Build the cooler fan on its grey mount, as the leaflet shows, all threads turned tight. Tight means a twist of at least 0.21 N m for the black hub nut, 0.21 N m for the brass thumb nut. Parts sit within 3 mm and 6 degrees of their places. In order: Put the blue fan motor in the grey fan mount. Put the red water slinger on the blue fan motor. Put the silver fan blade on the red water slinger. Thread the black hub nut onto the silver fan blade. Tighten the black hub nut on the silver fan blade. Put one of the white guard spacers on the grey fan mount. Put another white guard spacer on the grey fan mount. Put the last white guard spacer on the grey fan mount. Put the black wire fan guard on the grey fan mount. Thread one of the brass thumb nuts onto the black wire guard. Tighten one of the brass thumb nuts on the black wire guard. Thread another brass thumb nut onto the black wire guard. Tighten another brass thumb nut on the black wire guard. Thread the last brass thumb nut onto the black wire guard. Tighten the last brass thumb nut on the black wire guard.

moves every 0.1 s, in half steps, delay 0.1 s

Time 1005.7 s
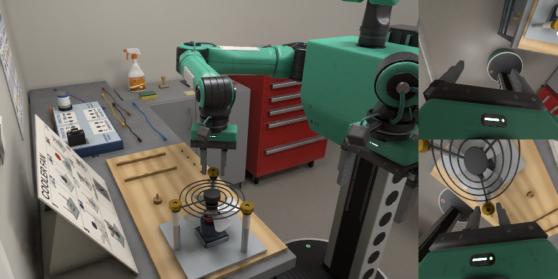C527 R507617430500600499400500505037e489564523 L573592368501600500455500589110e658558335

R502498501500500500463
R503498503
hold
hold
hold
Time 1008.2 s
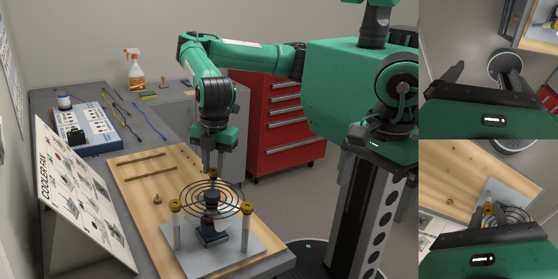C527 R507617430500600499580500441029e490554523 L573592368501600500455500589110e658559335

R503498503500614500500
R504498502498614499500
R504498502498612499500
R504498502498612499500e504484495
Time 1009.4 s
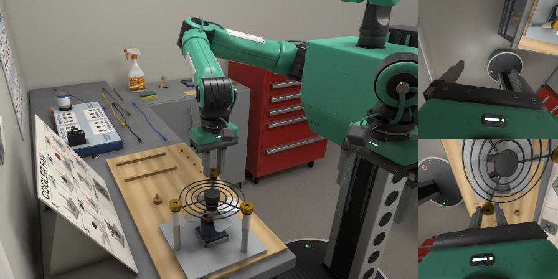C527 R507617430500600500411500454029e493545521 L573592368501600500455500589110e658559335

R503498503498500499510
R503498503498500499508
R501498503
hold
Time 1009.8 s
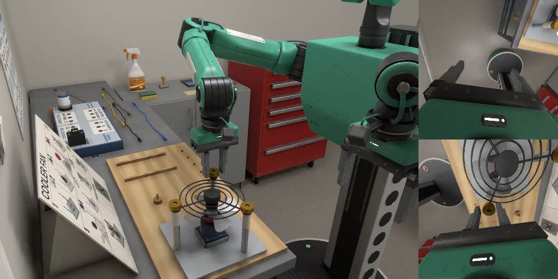C527 R507617430500600499411500454037e493545522 L573592368501600500455500589110e658559335

R499498502500488500500
R501498503500450500500
R501498503499410502500
R500498504499390502500
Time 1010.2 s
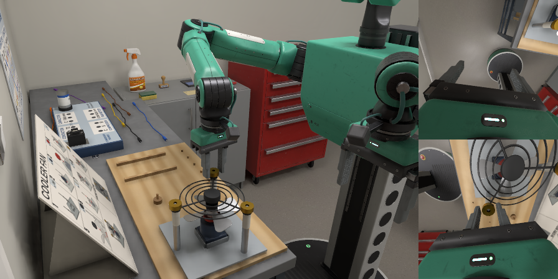C527 R507617430500600499431500427037e492547522 L573592368501600500455500589110e658559335

R501498503500386500500
R501500503500386500500
R501498503499388502500
R501498503499388502500
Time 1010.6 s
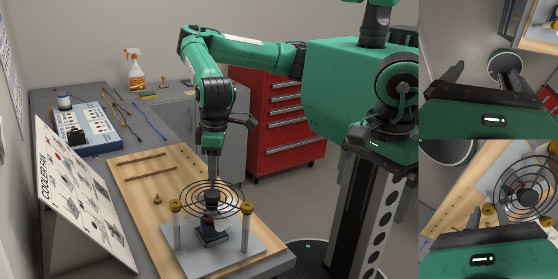C527 R507617430500600499507499400037e491551522 L573592368501600500455500589110e658559335

R501498503500388500500e499512497
R501498503500388500500
R501498503499388502500
R501498503499388502500
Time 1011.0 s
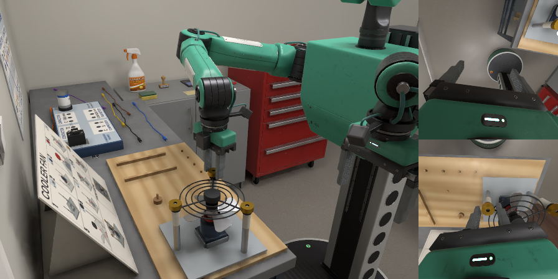C527 R507617430500600499578499437037e490554522 L573592368501600500455500589110e658559335

R500500504499388502500
R501498503500386500500
R501498503502386501500
R501500503501388503500
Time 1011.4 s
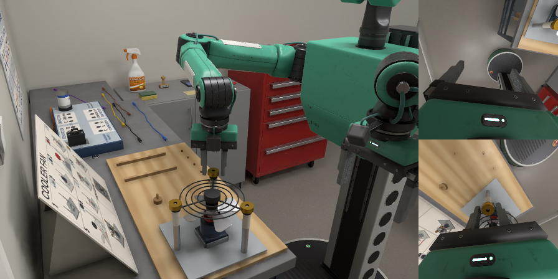C527 R507617430500600500597500525037e490557522 L573592368501600500455500589110e658559335

R501498503500388500500e499510497
R501498503500388500500
R500498504500388500500
R500500504500388500500
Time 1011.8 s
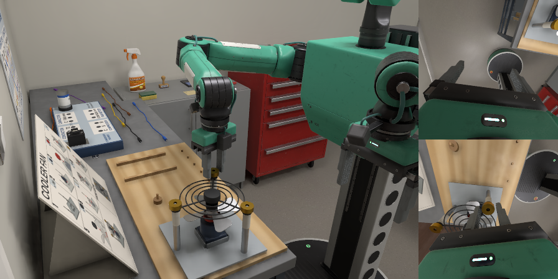C527 R507617430500600499548501588037e489559523 L573592368501600500455500589110e658559335

R501498503500388500500
R501498503499388502500
R501498503499388502500e500504494
R501498503502388501500
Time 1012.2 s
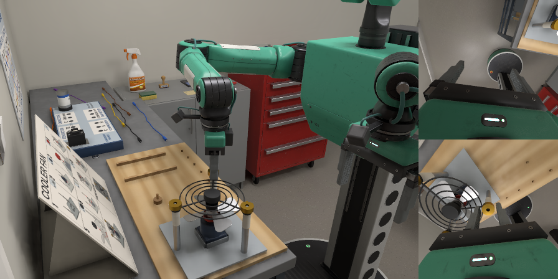C527 R507617430500600499468501595037e489561523 L573592368501600500455500589110e658558335

R501498503502388501500
R501500503500386500500
R501498503500386500500
R500498504499388502500
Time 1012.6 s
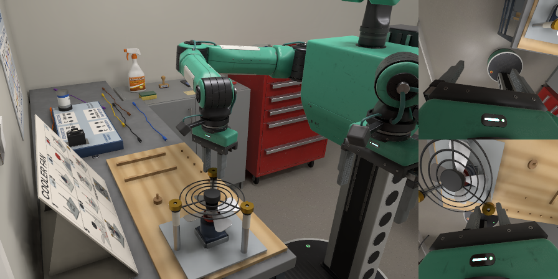C527 R507617430500600499413501550037e489563523 L573592368501600500455500589110e658558335

R501498503499398502500
R501498503500438500500
hold
hold
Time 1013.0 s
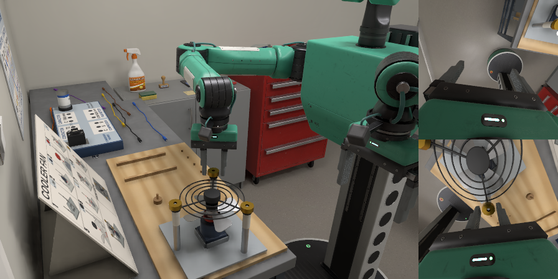C527 R507617430500600499400500504037e489564523 L573592368501600500455500589110e658558335

R501498503500500500463
hold
hold
hold
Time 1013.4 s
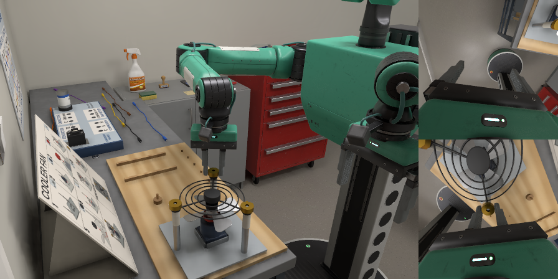C527 R507617430500600499400500504029e489564523 L573592368501600500455500589110e658558335

R501498503500512500500
R501498503500550500500
R501498503500590500500e502492496
R501498503500610500500
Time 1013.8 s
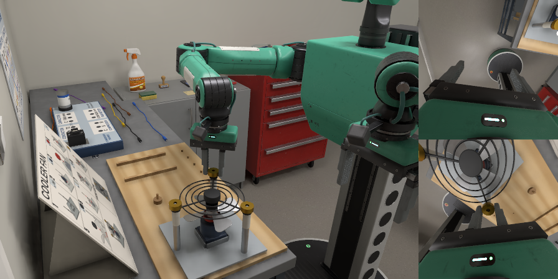C527 R507617430500600499411500546029e489563522 L573592368501600500455500589110e658558335

R501498503500614500500
R501498503498612499500
R501498503498612499500e502492496
R501498503498612499500
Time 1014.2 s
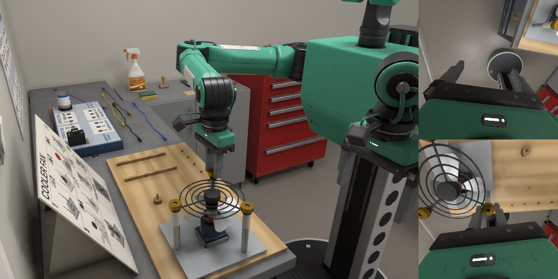C527 R507617430500600500463500593029e489561522 L573592368501600500455500589110e658558335

R501498503498614499500
R501498503498614499500
R501498503498614499500e501490503
R501498503498612499500
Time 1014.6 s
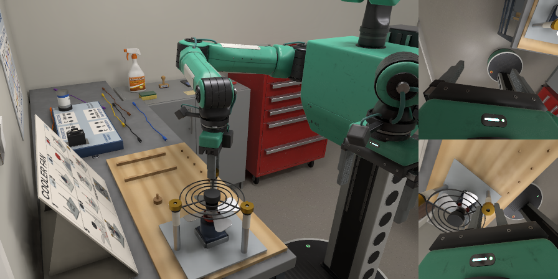C527 R507617430500600500553500585029e490559522 L573592368501600500455500589110e658559335

R501498503498612499500
R501498503498612499500
R503498503497614501500
R503498503498612499500e502486501
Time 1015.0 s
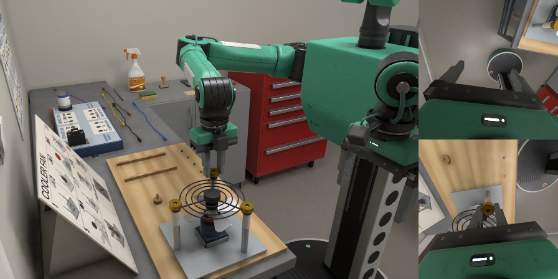C527 R507618430500600499598500519029e490558523 L573592368501600500455500589110e658559335

R503498503500612500500
R503498503500614500500
R503498503500612500500
R503498503500612500500
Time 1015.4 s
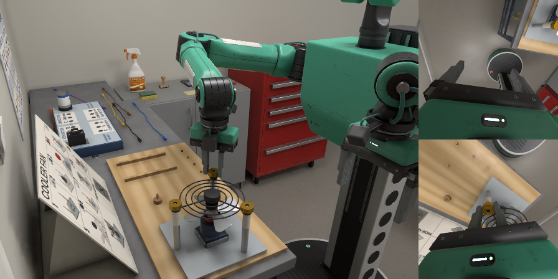C527 R507618430500600499581500441029e490555523 L573592368501600500455500589110e658559335

R503498503498612499500
R503498503498612499500
R503498503498612499500e504484495
R504498502499612497500
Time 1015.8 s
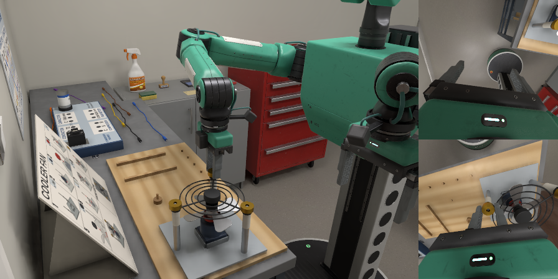C527 R507618430499600500521500402029e491552522 L573592368501600500455500589110e658559335

R504498502499612497500
R504498502498612499500
R504498502498612499500
R504498502498612499500
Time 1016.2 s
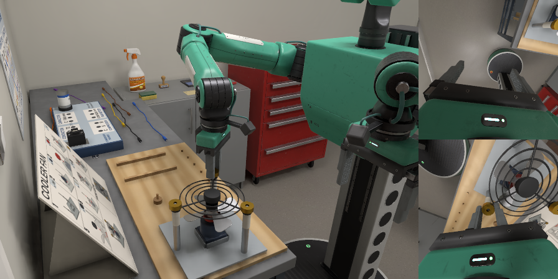C527 R507618430500600500443500418029e492549522 L573592368501600500455500589110e658559335

R504498502498602499500e506480496
R504498502498564499500
hold
hold
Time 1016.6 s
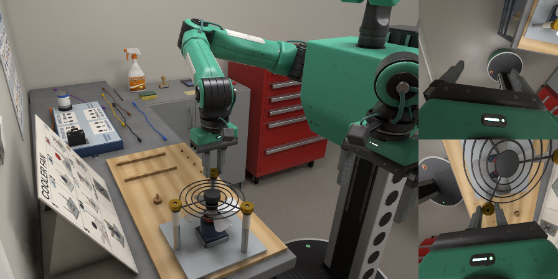C527 R507618430500600500411500454029e492545522 L573592368501600500455500589110e658559335

R501498503500500500500
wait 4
R501498503500500500510
R501498503500500500508
hold
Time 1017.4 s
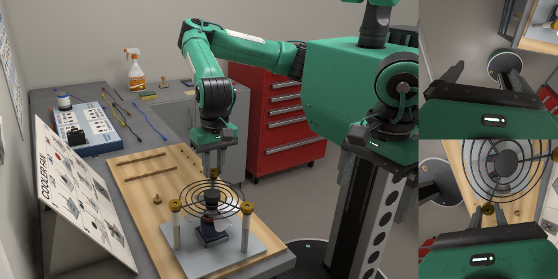C527 R507618430500600500411500454038e492545521 L573592368501600500455500589110e658559335

hold
R501498503500478500500
R501498503500436500500
R503500503497404501500
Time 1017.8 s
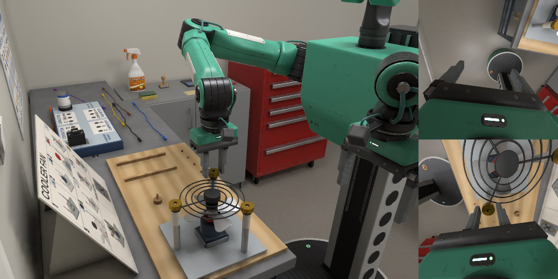C527 R507618430500600500422500437037e492547521 L573592368501600500455500589110e658559335

R501500503497392501500
R501500503500390500500
R501498503502390501500
R501498503499390502500
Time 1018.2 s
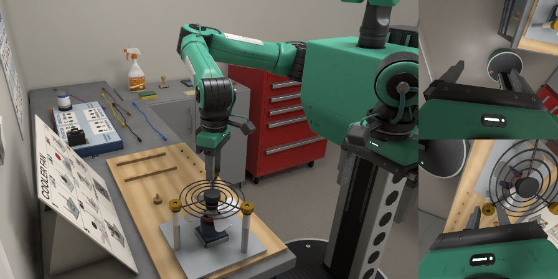C527 R507618430501600499480499402037e491551522 L573592368501600500455500589110e658559335

R501498503499388502500
R501498503499390502500
R501498503500390500500e499510497
R501500503500390500500
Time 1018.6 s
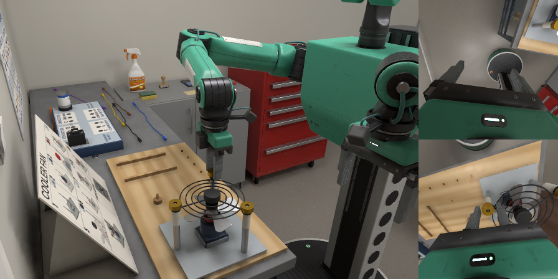C527 R507618430500600499565499424037e490554522 L573592368501600500455500589110e658559335

R501498503499390502500
R500498504499390502500
R500498504500390500500
R501500503502390501500
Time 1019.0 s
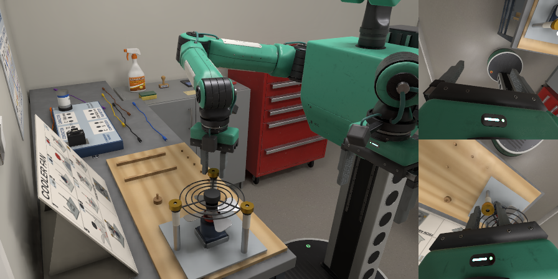C527 R507618430500600499599500485037e490557523 L573592368501600500455500589110e658559335

R501500503501390503500
R501498503499390502500
R501498503500390500500e499506502
R501498503500390500500
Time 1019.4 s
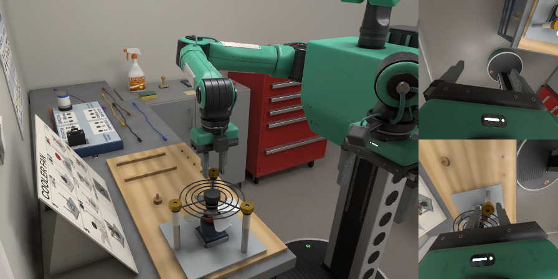C527 R507618430500600499579501561037e490559523 L573592368501600500455500589110e658559335

R501498503500390500500
R501498503500390500500
R501498503502392501500
R501498503500412500500
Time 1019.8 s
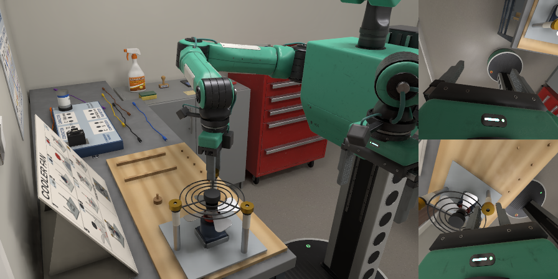C527 R507618430500600499511501599037e489561523 L573592368501600500455500589110e658559335

R501498503500452500500
hold
hold
R501498503500500500463
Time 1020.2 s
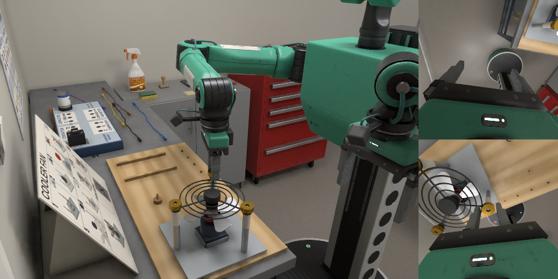C527 R507618430500600499480501598037e489562523 L573592368501600500455500589110e658559335

hold
hold
hold
R501498503500520500500
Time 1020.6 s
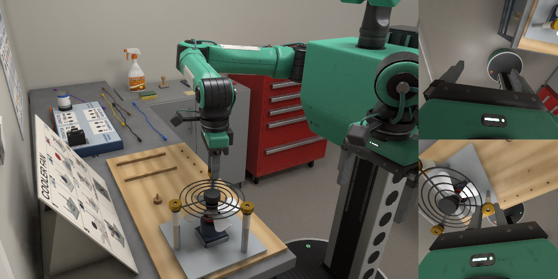C527 R507618430500600500481500598029e489562522 L573592368501600500455500589110e658559335

R501498503500558500500
R501498503498588499500e502490496
R501498503498600499500
R501498503498602499500
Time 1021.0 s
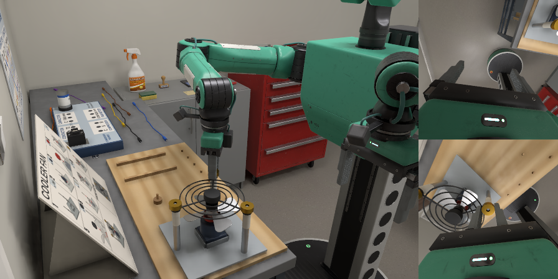C527 R507618430500600500534500594029e489560522 L573592368501600500455500589110e658559335

R501498503498600499500
R501498503498602499500
R501498503500602500500
R501498503500602500500
